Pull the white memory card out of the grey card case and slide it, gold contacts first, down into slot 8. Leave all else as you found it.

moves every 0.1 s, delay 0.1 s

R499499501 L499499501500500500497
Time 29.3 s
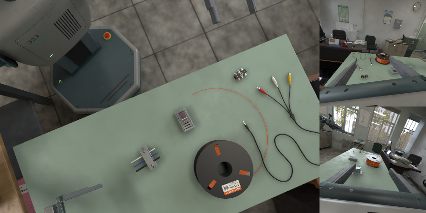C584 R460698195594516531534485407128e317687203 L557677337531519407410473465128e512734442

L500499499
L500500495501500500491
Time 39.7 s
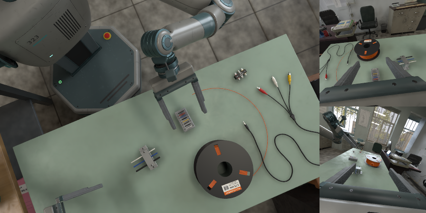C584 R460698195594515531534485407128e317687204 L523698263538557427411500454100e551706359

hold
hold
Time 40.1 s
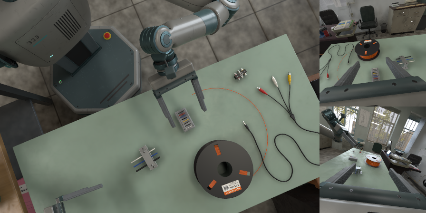C584 R460698195594515531534485407128e317687204 L523697264537558427411500454100e552703359

hold
hold
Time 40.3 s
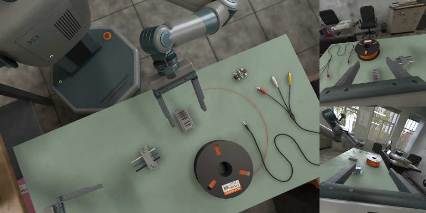C584 R460698195594515531534485407128e317687204 L523697264537558427411500454100e552703359

hold
hold
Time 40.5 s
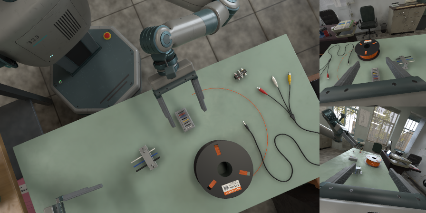C584 R460698195594515531534485407128e317687204 L523697264537558427411500454100e552703359

hold
hold
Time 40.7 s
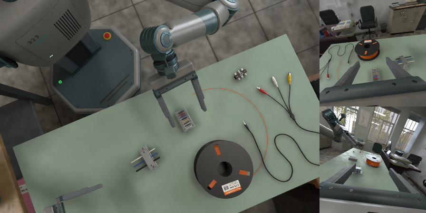C584 R460698195594515531534485407128e317687204 L523697264537558427411500454100e552703359

done
